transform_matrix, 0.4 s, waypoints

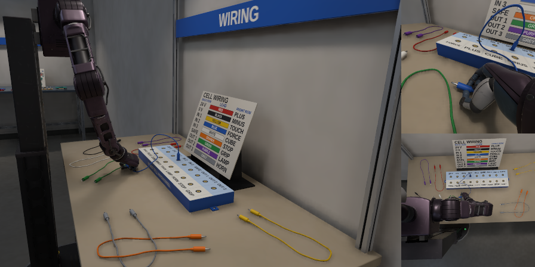R 258 -172 -1, 0 51 -86, 100 1 0, 3, tips 15 27 90, 15 48 91, 6 37 61, -8 34 55, -18 33 49. Base. Camera -29 -1393 481, 45 86 -25, 89 -46 3
matrix: -0.012 1.000 -0.005 0.258 0.859 0.013 0.512 -0.172 0.512 0.002 -0.859 -0.001; gripper: 0.003; thumb: 0.015 0.027 0.090; index: 0.015 0.048 0.091; middle: 0.006 0.037 0.061; ring: -0.008 0.034 0.055; little: -0.018 0.033 0.049
base: 0.000 0.000 0.000

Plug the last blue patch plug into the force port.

matrix: -0.011 1.000 -0.004 0.257 0.859 0.012 0.512 -0.172 0.512 0.003 -0.859 0.042; gripper: 0.000; thumb: 0.016 0.037 0.085; index: 0.018 0.039 0.086; middle: 0.006 0.037 0.057; ring: -0.008 0.034 0.052; little: -0.017 0.033 0.046
